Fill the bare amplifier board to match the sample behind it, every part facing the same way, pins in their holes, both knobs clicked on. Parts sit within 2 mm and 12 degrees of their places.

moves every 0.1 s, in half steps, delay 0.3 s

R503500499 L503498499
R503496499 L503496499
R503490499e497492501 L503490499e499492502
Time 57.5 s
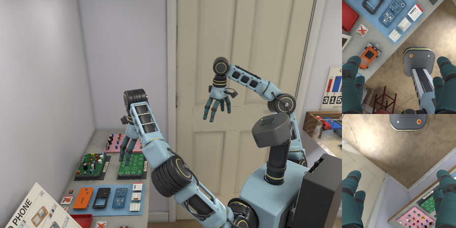C524 R550621524500600500429500430112t519434631i519566631m481566631r481434631e615604510 L467635463500600500572500570112t519566631i519434631m481434631r481566631e499616403

R503480499e497480501 L503480499e499480502
R503468499e499468502 L503468499e499468502
R504456500e499456502 L504456500e499456502
R504444500e497448501 L504444500e500448504
R504434500e492444499 L504432500e501442509
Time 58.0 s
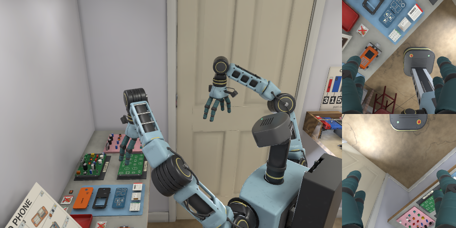C524 R550620524500600500429500430112t519434631i519566631m481566631r481434631e615602510 L467634462500600500572500570112t519566631i519434631m481434631r481566631e499614403

R503430499e489440489 L503428499e503440510
R503430499e489438485 L503430499e503438510
R503436499e493438491 L503434499e501440507
R503438499e496440494 L503438499e500440504
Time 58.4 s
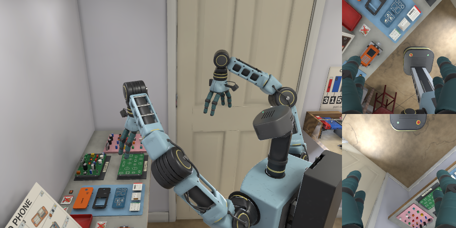C524 R550610524500600500429500430112t519434631i519566631m481566631r481434631e615594510 L467624462500600500572500570112t519566631i519434631m481434631r481566631e499606404

R503442499e500444506 L502442501e499442502
R502442501e498442506 L502442501e499442502
R504440502e499442502 L502440501e499442502
R504438502e496440494 L504436500e500440504
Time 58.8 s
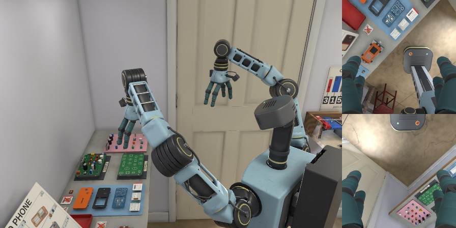C524 R550600524500600500429500430112t519434631i519566631m481566631r481434631e614584508 L467614462500600500572500570112t519566631i519434631m481434631r481566631e500596404

R504440500e498440499 L504438500e499442502
R503438497e497440497 L505438498e501440503
R503442497e500442506 L503440499e499442502
R503440499e497442501 L503440499e499442502
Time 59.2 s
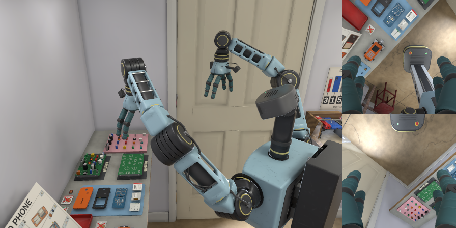C524 R550592524500600500429500430112t519434631i519566631m481566631r481434631e614575508 L467606463500600500572500570112t519566631i519434631m481434631r481566631e500587404

R503440499e496442498 L503438499e500440504
R504442500e498444504 L503442499e499442502
R504442500e499444502 L504440500e499442502
R504442500e498444506 L504442500e499444502
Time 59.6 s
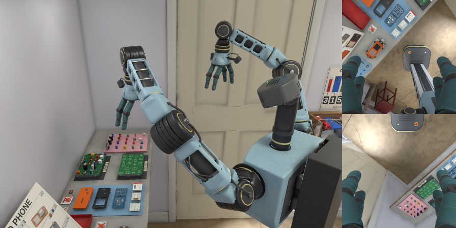C524 R550582524500600500429500430112t519434631i519566631m481566631r481434631e614566508 L467595463500600500572500570112t519566631i519434631m481434631r481566631e500578404

R503440499e496442498 L504440500e498442504
R503442499e498444506 L503442499e499442502
R503440499e496442498 L503440499e498442504
R504440500e497442501 L503440499e498442504
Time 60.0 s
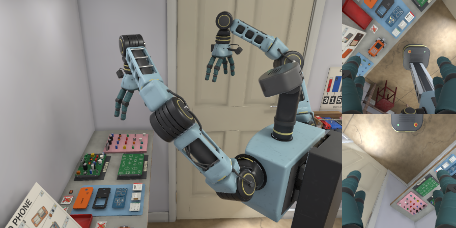C524 R550573524500600500429500430112t519434631i519566631m481566631r481434631e614557508 L467586463500600500572500570112t519566631i519434631m481434631r481566631e500569404

R504440500e497442501 L503440499e498442504
R504442500e499444508 L504442500e499442502
R503448499e503446514 L504448500e497444497
R503458499e507448514 L504456500e496448494
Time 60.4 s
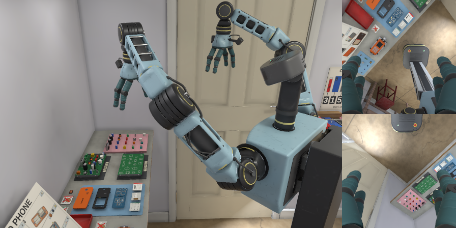C524 R550563524500600500429500430112t519434631i519566631m481566631r481434631e614548508 L467577462500600500572500570112t519566631i519434631m481434631r481566631e500560404

R504470502e504460510 L503468499e497462497
R504482500 L503480499
hold
hold
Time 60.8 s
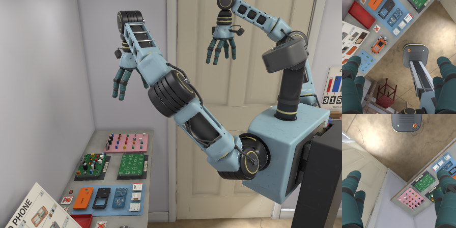C524 R550557524500600500429500430112t519434631i519566631m481566631r481434631e615540510 L467570463500600500572500570112t519566631i519434631m481434631r481566631e499552403

hold
hold
hold
B503499504
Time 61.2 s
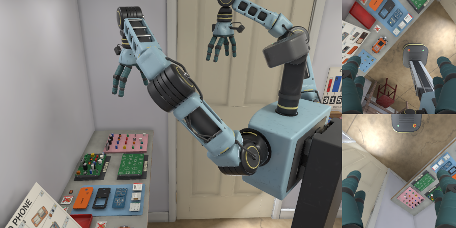C524 R550555524500600500429500430112t519434631i519566631m481566631r481434631e615538510 L467569463500600500572500570112t519566631i519434631m481434631r481566631e499551403

B510496512
B518493522
B525491531
B532489540
B539487548
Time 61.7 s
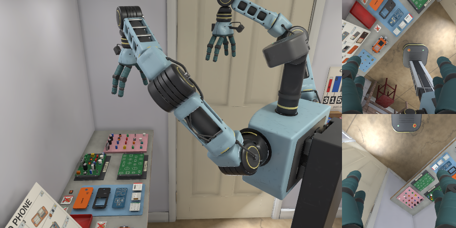C524 R548555524500600500430500428112t519434631i519566631m481566631r481434631e611539514 L466569461500600500570500571112t519566631i519434631m481434631r481566631e499551404

B545485555
B550484560
B554483565
B557482569
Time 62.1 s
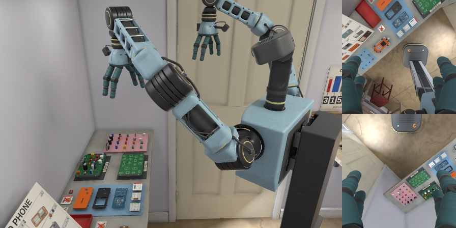C524 R530555531500600500439500420112t519434631i519566631m481566631r481434631e593539529 L456569459500600500561500579112t519566631i519434631m481434631r481566631e496551406

B558482571
B559482572
B558482571
B557482569
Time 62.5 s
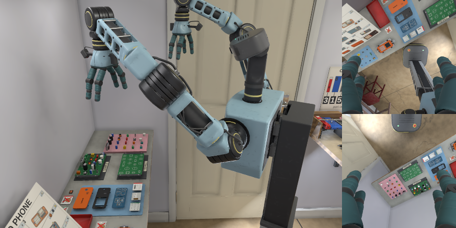C524 R501555537500600500456500410112t519434631i519566631m481566631r481434631e562538548 L442569452500600500545500589112t519566631i519434631m481434631r481566631e492551407

B554483566
B550484561
B545485555
B540486549
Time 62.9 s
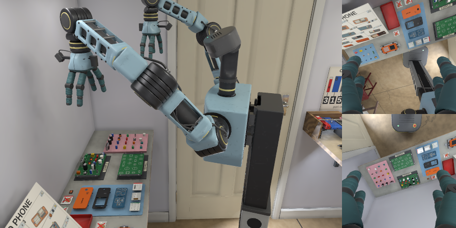C524 R469555537500600500475500403112t519434631i519566631m481566631r481434631e529538559 L429569442500600500526500597112t519566631i519434631m481434631r481566631e487550407

B533488541
B526491533
B519494523
B511496514
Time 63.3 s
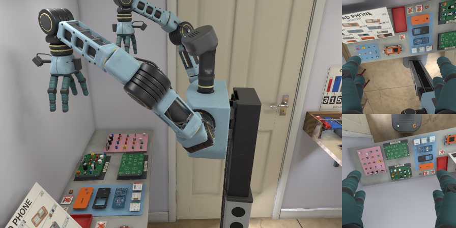C524 R444555532500600500491500400112t519434631i519566631m481566631r481434631e503538564 L420569432500600500509500600112t519566631i519434631m481434631r481566631e484550407

hold
R506498500
hold
hold
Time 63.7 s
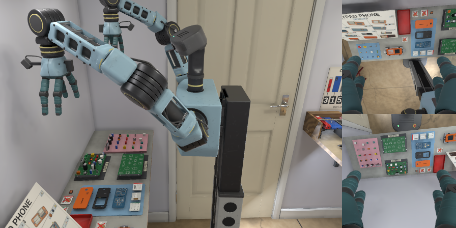C524 R437555530500600500496500400112t519434631i519566631m481566631r481434631e495538565 L418569428501600500504500600112t519566631i519434631m481434631r481566631e483550407

hold
R498504506t500503500i500497500m500497500r500503500
R503508510t500512500i500488500m500488500r500512500e500502517
R511520522499500502500e504504543
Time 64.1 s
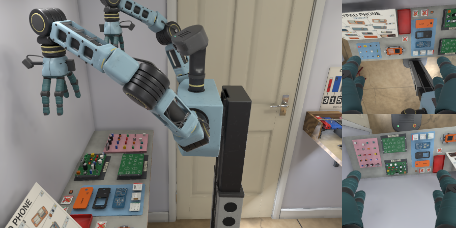C524 R438555530500600500496500400112t519434631i519566631m481566631r481434631e494538564 L419569428500600500505500600112t519566631i519434631m481434631r481566631e483550407

R514538536500498504500t500511500i500489500m500489500r500511500e506510569
R515566554t500511499i500490499m500490499r500510499e506524602
R514592566500498506500t500511500i500489500m500489500r500511500e501542626
R515616575500498506500t500511500i500489500m500489500r500511500e491566643
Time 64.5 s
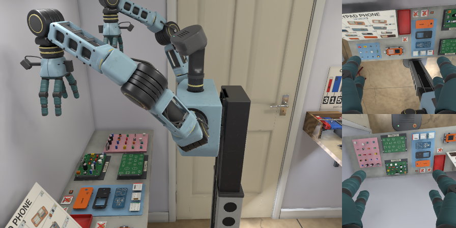C524 R438558532500600500496500400092t519446631i519554632m481554632r481446632e495539569 L419569428500600500504500600112t519566631i519434631m481434631r481566631e483550407

R516630578500498506500t500512500i500488500m500488500r500512500e486586646
R518638578500496506500t500512500i500489500m500489500r500511500e495592634
R520642577500496506500t500512500i500489500m500489500r500511500e510590619
R521644576500496506500t500512500i500488500m500488500r500512500
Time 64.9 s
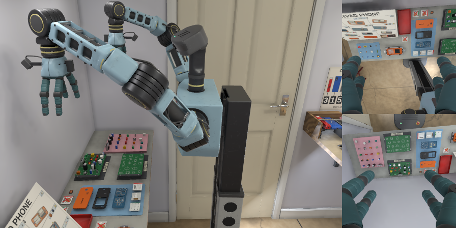C524 R440574542496600500497500400066t519460631i519542631m481542631r481458631e495547590 L419569428500600500504500600112t519566631i519434631m481434631r481566631e483551407

R521646576500498506500t500512500i500488500m500488500r500512500e524600596
R519646575500498506500t500512500i500488500m500488500r500512500e527608589
R517646576501498507500t500511500i500487500m500487500r500513500e533610578
R517646576501498507500t500506500i500489500m500489500r500511500e541610569
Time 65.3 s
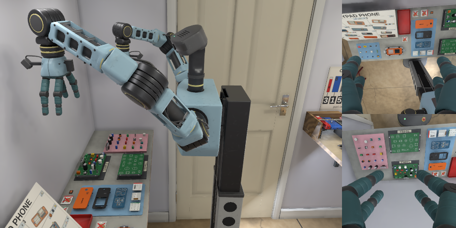C524 R442594553493600500498500400042t519473631i519531631m481531631r481469631e498561608 L419569429500600500505500600112t519566631i519434631m481434631r481566631e483550407

R519646575501496507500t500503500i500494500m500494500r500506500e547618560
R519646575t500503499i500496499m500496499r500504499e552624552
R520646573500498506500t500501500
R519646575501498507500m500498500r500502500
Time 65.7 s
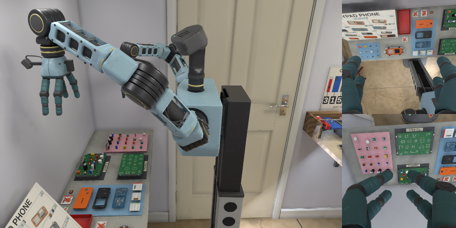C524 R444617565489599500499500400017t519484631i519517632m481517632r481483632e503579620 L419569429500600500504500600112t519566631i519434631m481434631r481566631e483550407

R519646575501498507500i500499500m500499500r500501500
R518646577501498507500
R518648577502498505500e581566503
R517646574502498505500
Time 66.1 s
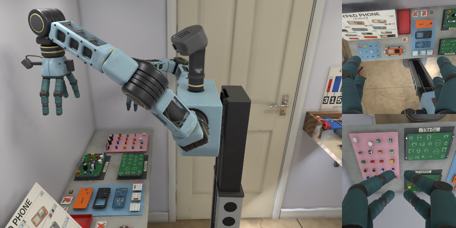C524 R446640577486599499501499400013t519486631i519515631m481515631r481485631e514598626 L419569429500600500504500600112t519566631i519434631m481434631r481566631e483551407

R519646570502498505500
R514638560502498505500
R512626546502498505500e515494500
R508604529e495486502
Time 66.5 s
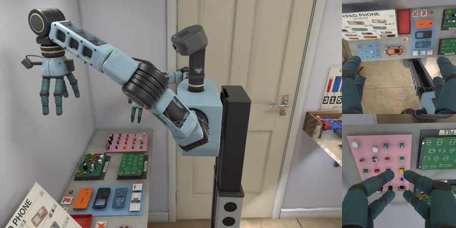C524 R448665589483598498503499400013t519486631i519515631m481515631r481485631e526608626 L419569429500600500505500600112t519566631i519434631m481434631r481566631e483550407

R507580516e483482504
R504552506
R502532501
hold
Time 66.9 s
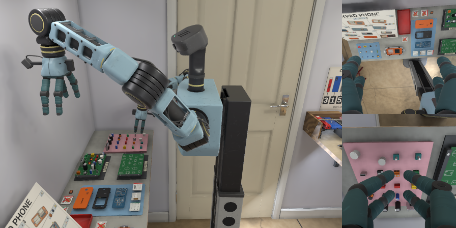C524 R450682595481598499503499400013t519486631i519515631m481515631r481485631e527607626 L419569429500600500504500600112t519566631i519434631m481434631r481566631e483550407

hold
hold
hold
hold
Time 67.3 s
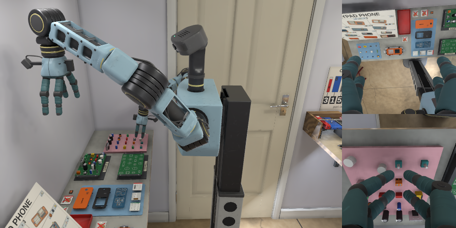C524 R450687595480598499504500400013t519486631i519515631m481515631r481485631e526606626 L419569429500600500505500600112t519566631i519434631m481434631r481566631e483550407

hold
R503498499
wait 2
R501498498
R498498499
R494504500
R492510499
R494522498
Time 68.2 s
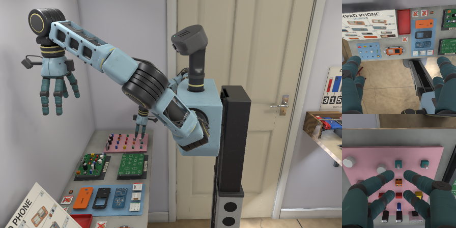C524 R450687595480598499503500400013t519486631i519515631m481515631r481485631e526606626 L419569429500600500504500600112t519566631i519434631m481434631r481566631e483550407

R498532499
R500536500
R503536499
R503528499
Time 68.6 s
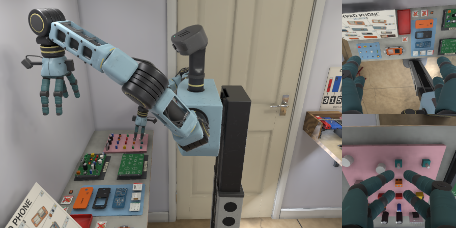C524 R448690595481598499504500400013t519486631i519515631m481515631r481485631e523606626 L419569429500600500504500600112t519566631i519434631m481434631r481566631e483550407

R503518499
hold
hold
hold
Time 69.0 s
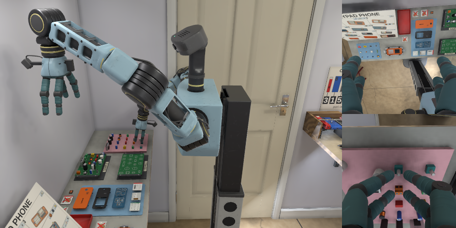C524 R448695596481598499504500400013t519486631i519515631m481515631r481485631e520606626 L419569429500600500504500600112t519566631i519434631m481434631r481566631e483550407

hold
R501502498502500501500t500505500i500495500m500495500r500505500
R501506498502498501500
Rt500506500i500495500m500495500r500505500
Rt500506500i500495500m500495500r500505500
Rt500501500i500498500m500495500r500505500
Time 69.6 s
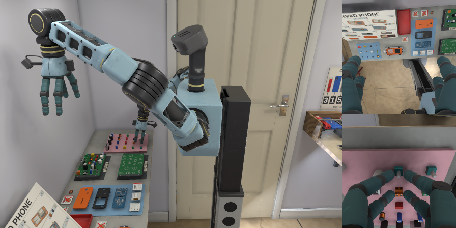C524 R448696596480598499503500400009t519488631i519513631m481513631r481487631e520606626 L419569429500600500504500600112t519566631i519434631m481434631r481566631e483550407

Ri500500499m500495500r500505500
Rt500505498i500495498m500497499r500503499
Rt500508497i500490496m500493496r500507496
Rt500510496i500487495m500490494r500510494
